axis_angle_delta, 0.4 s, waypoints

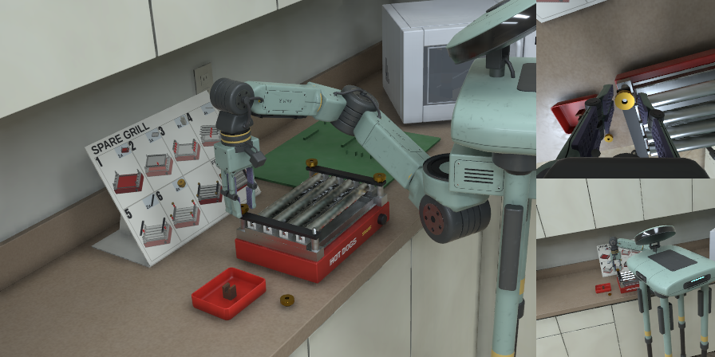R 667 87 136, 0 0 -100, -51 -86 0, 36. Base. Camera 32 1466 894, 35 -84 -42, -93 -35 -7

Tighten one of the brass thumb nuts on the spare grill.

position: 0.1 0.0 0.0; rotation: 0.00 0.00 1.00 46.9
base: 0.0 0.0 0.0
